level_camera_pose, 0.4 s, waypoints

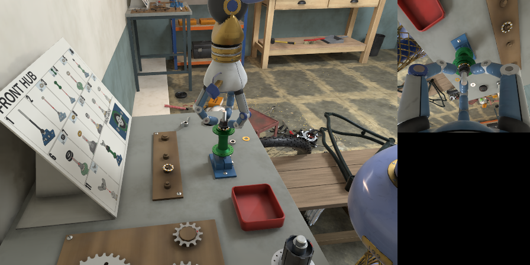R 55 327 566, 1 100 0, -64 1 76, 28, tips 0 -22 133, 19 11 132, -19 11 132. Base. Camera 451, -1 53 85, 100 1 0
R514582391501600500436501576028t500500500i500500500m500500500 B500500500

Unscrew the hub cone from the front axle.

R514582392501600500528500596026t500503500i498499500m502499500
